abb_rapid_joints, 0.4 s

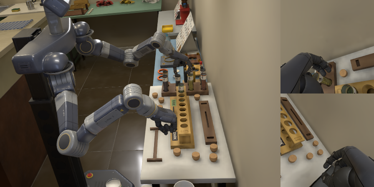R joints 68 64 -51 88 71 -88 -19, 512 -381 217, 0 0 -100, 91 40 0, 0, tips 17 47 121, 21 73 125, 5 33 83, -10 40 66, -21 39 59. L joints 24 61 -51 86 21 -98 49, 603 170 193, 1 -1 -100, -95 -33 0, 48, tips 15 -15 124, 24 -79 126, 7 -78 125, -10 -40 64, -22 -40 56. Torso joints 592. Base. Camera 553 -1297 929, -11 86 -50, 99 7 -11
T_ROB_R: MoveAbsJ [67.7,64.3,-51.1,88.1,70.6,-88.4,-18.9], vmax, fine, tool0;
T_ROB_R: g_MoveTo 0.0;
T_ROB_R: Set_thumb [17.2,47.4,121.4];
T_ROB_R: Set_index [21.3,72.8,125.4];
T_ROB_R: Set_middle [4.9,32.8,82.8];
T_ROB_R: Set_ring [-9.6,40.3,65.9];
T_ROB_R: Set_little [-21.1,38.9,59.4];
T_ROB_L: MoveAbsJ [24.0,60.9,-51.2,86.3,21.0,-98.1,49.5], vmax, fine, tool0;
T_ROB_L: g_MoveTo 48.2;
T_ROB_L: Set_thumb [14.8,-15.1,124.4];
T_ROB_L: Set_index [24.2,-78.7,125.6];
T_ROB_L: Set_middle [6.6,-77.9,124.9];
T_ROB_L: Set_ring [-10.1,-40.2,64.0];
T_ROB_L: Set_little [-21.9,-39.7,56.2];
Set_torso [592.3];
Set_base [0.0,0.0,0.0];

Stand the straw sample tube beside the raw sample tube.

T_ROB_R: MoveAbsJ [67.8,64.2,-51.1,88.2,70.6,-88.4,-18.9], vmax, fine, tool0;
T_ROB_R: g_MoveTo 0.5;
T_ROB_R: Set_thumb [15.1,47.9,120.5];
T_ROB_R: Set_index [21.2,72.6,125.4];
T_ROB_R: Set_middle [5.3,32.9,82.5];
T_ROB_R: Set_ring [-9.6,40.5,65.9];
T_ROB_R: Set_little [-20.9,38.8,59.4];
T_ROB_L: MoveAbsJ [29.6,61.5,-48.3,76.5,22.9,-88.7,38.6], vmax, fine, tool0;
T_ROB_L: g_MoveTo 48.6;
T_ROB_L: Set_thumb [14.9,-15.3,124.5];
T_ROB_L: Set_index [24.1,-78.8,125.6];
T_ROB_L: Set_middle [6.6,-77.8,124.9];
T_ROB_L: Set_ring [-10.1,-40.1,65.2];
T_ROB_L: Set_little [-21.7,-39.7,58.9];
